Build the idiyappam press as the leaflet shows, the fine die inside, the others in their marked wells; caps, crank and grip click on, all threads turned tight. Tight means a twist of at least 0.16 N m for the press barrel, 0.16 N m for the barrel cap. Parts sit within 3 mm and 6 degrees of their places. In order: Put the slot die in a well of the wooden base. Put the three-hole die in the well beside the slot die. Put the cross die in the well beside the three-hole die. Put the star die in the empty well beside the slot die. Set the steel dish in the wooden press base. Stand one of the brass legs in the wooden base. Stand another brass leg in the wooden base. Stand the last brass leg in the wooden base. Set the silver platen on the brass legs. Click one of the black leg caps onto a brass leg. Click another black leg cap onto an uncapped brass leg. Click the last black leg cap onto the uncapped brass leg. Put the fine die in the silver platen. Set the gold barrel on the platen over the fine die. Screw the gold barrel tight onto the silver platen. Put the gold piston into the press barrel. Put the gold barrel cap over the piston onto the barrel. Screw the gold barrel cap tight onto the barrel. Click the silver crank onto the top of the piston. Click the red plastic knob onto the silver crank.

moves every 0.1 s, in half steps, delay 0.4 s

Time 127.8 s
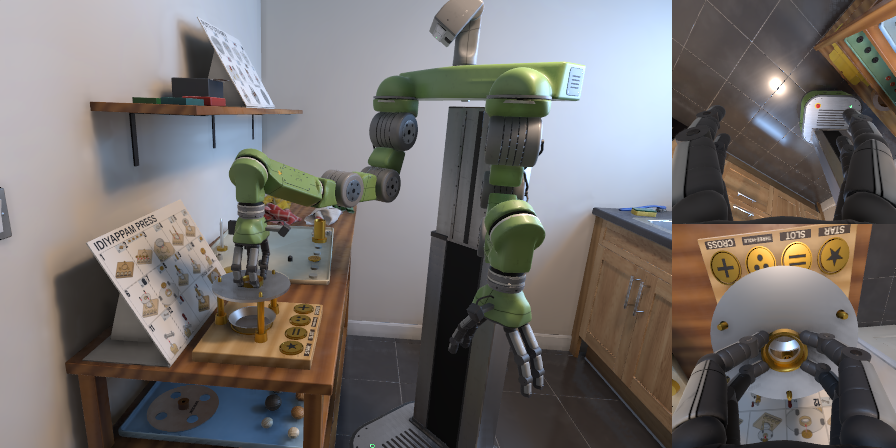C516 R452599474500600500486500401032t519477646i518525646m482526646r482475646e504554529 L572610410500600500442500582126t518574647i518426647m482426647r482574647e596572479

Rt500499500i500501500m500501500r500499500
R503496504t500499500i500501500m500501500r500499500
R501488506t500499500i500501500m500501500r500499500
R500474510t500498500i500501500m500501500r500499500
R496466525t499492500i500506500m500506500r500494500
R494472554m500505500
R490484580
R485496601500498500500m500501500r500498500
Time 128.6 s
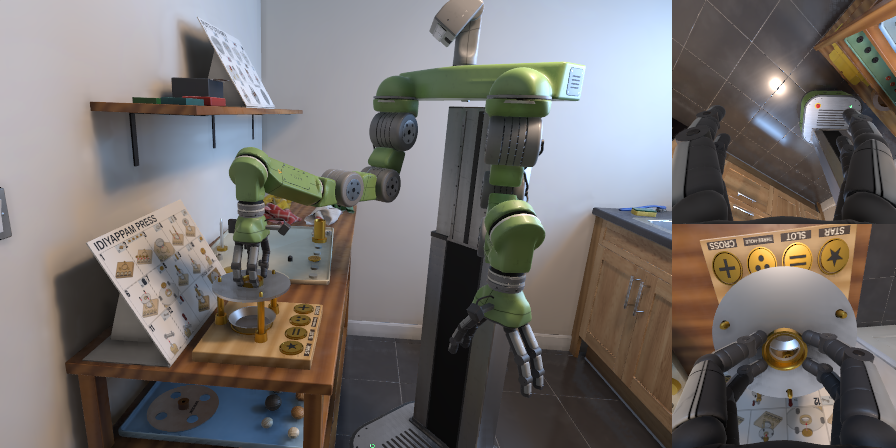C516 R452598474500600500486500401038t520474646i518528647m482530647r482472647e504554529 L572610410500600500442500582126t518574647i518426647m482426647r482574647e596572479

R483504612
R483512614
R481518612502498498500
R483522612e516510554
R483524612502498500500e518510550
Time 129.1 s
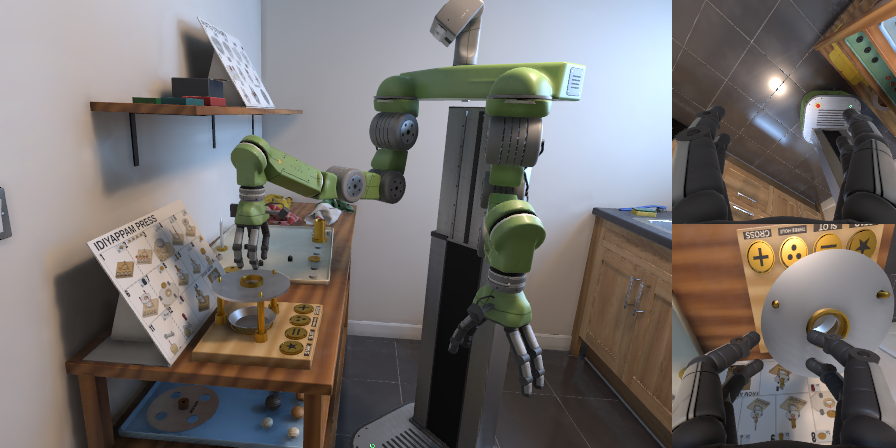C516 R449593489499600500486499401051t519466646i518534647m482534647r482466647e506553538 L572610410500600500442500582126t518574647i518426647m482426647r482574647e596572479

R484526610e515518546
R484530608502498500500e510524541
R484532608
R482532608500498500500
R484532608
